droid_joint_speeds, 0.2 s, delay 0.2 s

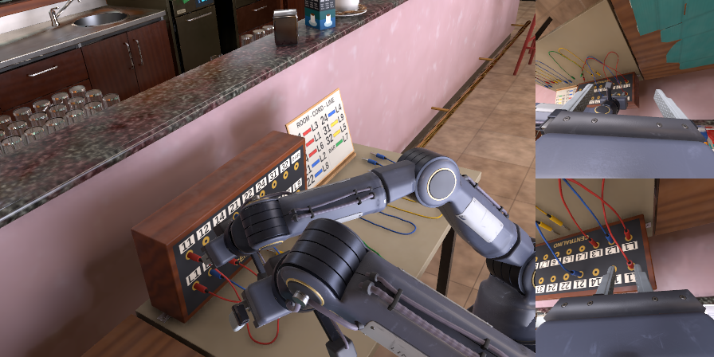R joints -53 58 0 49 -56 72 75, 572 182 200, 71 -14 -69, 20 98 2, 33. L joints -21 -28 -17 91 -10 84 -32, 312 332 326, 53 -28 -80, 47 88 0, 110. Torso joints 323. Base. Camera 3 719 832, 53 -68 -51, -81 -57 -8

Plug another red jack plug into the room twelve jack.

[0.21, -0.45, -0.13, 0.55, 0.10, -0.02, 0.17, 0.70, 0.00, 0.00, 0.00, 0.00, 0.00, 0.00, 0.00, 0.00, 0.000, 0.000, 0.000, 0.00]
